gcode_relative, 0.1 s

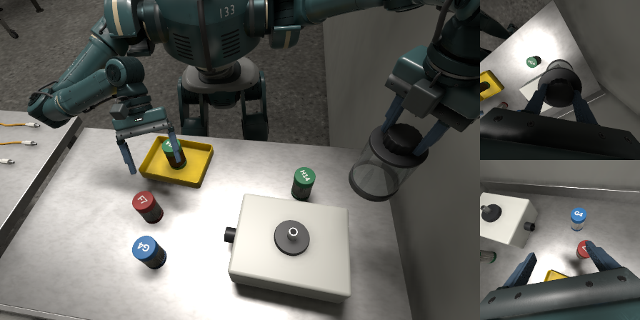R 444 -120 209, 60 17 -78, 27 -96 0, 95. L 534 347 380, -2 0 -100, 82 57 -1, 48. Base. Camera 804 103 711, -58 -4 -81, 1 100 -6

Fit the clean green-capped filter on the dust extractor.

T2 G91 G1 X0.0 Y0.0 Z0.0 A0.0 B0.0 C0.0 S38.3
M100 (base) 5.4 0.1 0.0
